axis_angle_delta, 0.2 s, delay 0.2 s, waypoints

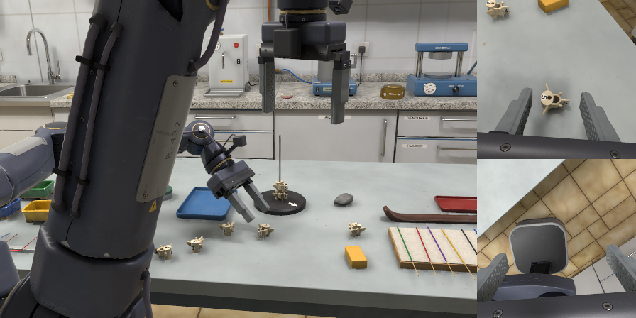R 443 -183 365, 0 0 -100, 0 -100 0, 110. L 630 66 60, 9 -73 -68, -99 -11 0, 53. Camera -86 -553 506, 69 65 -32, 68 -74 -3

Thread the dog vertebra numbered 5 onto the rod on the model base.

right position: 0.1 0.0 0.0
left position: 0.0 -0.6 -1.6; rotation: 0.17 0.28 0.95 0.2
